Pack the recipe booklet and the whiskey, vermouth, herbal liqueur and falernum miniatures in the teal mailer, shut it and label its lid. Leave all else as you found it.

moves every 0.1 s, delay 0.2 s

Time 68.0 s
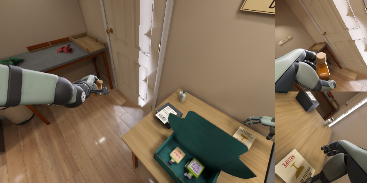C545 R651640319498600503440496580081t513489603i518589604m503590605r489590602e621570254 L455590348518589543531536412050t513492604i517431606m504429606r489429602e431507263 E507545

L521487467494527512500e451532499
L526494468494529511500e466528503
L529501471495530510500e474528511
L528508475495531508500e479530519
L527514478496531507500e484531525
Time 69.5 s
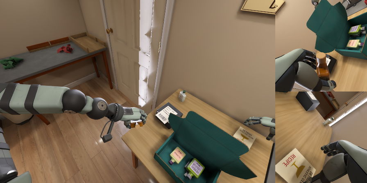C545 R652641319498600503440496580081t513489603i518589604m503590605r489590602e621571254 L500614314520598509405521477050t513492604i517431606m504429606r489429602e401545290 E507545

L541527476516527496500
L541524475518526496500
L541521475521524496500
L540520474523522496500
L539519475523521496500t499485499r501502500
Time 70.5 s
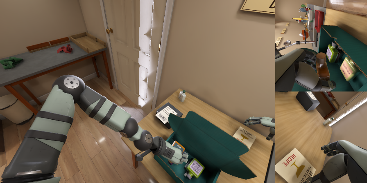C545 R652641319498600503440496580081t513489603i518589604m503590605r489590602e621571254 L542638293546578542426507567050t513492604i518431606m504429606r490429602e446561313 E507545

hold
L498499499500500500500
hold
hold
hold
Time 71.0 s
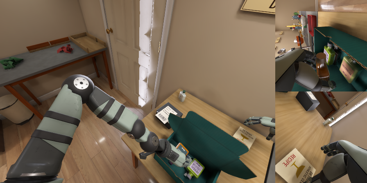C545 R652640319498600503440496580081t513489603i518589604m503590605r489590602e621571254 L545640292547576544432500573050t513492604i518431606m504429606r490429602e454560313 E507545

R498498498
R497498498
hold
Lt501485499
hold
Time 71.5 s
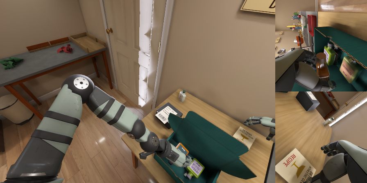C545 R651641319498600503440496580081t513489603i518589604m503590605r489590602e621571253 L545640292547576544432500573050t513492604i518431606m504429606r490429602e454560313 E507545

hold
hold
hold
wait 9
L501511504
L504523508500499500500e504523504
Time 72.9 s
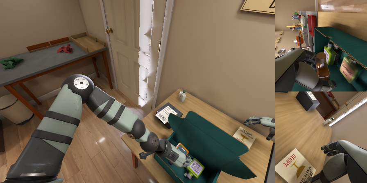C545 R651640319498600503440496580081t513489603i518589604m503590605r489590602e621570253 L545640292547576544432500573050t513492604i518431606m504429606r490429602e454560313 E507545

L505530509
L505529506
L502524503
L501517500
L499508499
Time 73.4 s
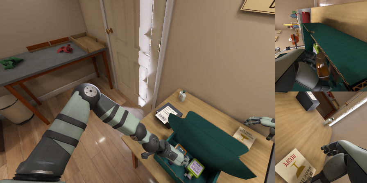C545 R651641319498600503440496580081t513489603i518589604m503590605r489590602e621570253 L548652296546577544431500572050t513492604i518431606m504429606r490429602e456570314 E507545

hold
hold
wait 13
Lt499485498m500504499
hold
hold
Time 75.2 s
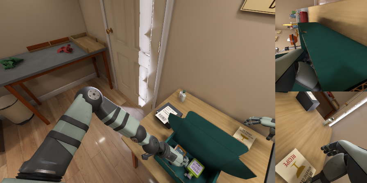C545 R651640319498600503440496580081t513489603i518589604m503590605r489590602e621571253 L548655296547576544431501572050t513493604i517432606m504429605r490429602e457574314 E507545

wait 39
Rt500499500i500503499m500501500
Rt500493497i500509495m500505497r500503499
Rt499487493i500515491m500513493r500509495
Rt498484489i500518488m500518488r500516490
Rt499487489i500515489m500513490r500517488
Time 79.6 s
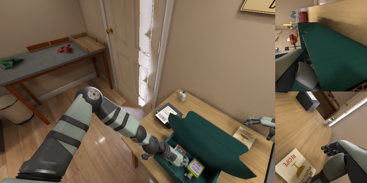C545 R651640319498600503440496580081t513485601i518593603m503592604r489591602e621571253 L548655296547576544431501572050t513493604i517432606m503429605r490429602e457574314 E507545

Rt500492492i500511491m500510492
Ri500508492r500507494
Rt501498498i500506494
Ri500504495m500501499
Ri501503496
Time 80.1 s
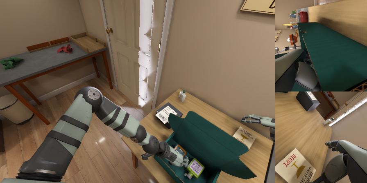C545 R651640319498600503440496580081t512470589i517609593m503610592r489610589e621571253 L548655296547576544431501572050t513493604i517432606m503429605r490429602e457574314 E507545

Ri501502496
hold
Ri500501497
R499500499t500501501i500491506m500498501r500498501 Lt499488500i500506500m500503500r500501500
R498506498t500504504i500493505m500495504r500495504 Lt500495500i500502500m500501500
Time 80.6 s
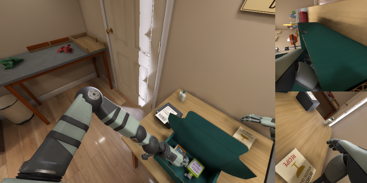C545 R651640319498600503440496580081t512469589i518611590m503611591r489611588e621571253 L548655296547576544431501572050t513493604i517432606m503429605r490429602e457574314 E507545

R498515498i500493505m500495504 L499499500t500501500i500499500m500499500r500499500
R498524498t500504504i500495504m500495504r500496504 L499497500
R498528499i500496503m500495504r500495504 L499496500i500499500m500499500r500499500
R498527498i500495504m500495504r500495504 L498492499t500501500i500499500m500499500r500498500
R498525498t500502502i500494504m500495504r500494504 L497487498t500502500i500497500m500497500r500497500
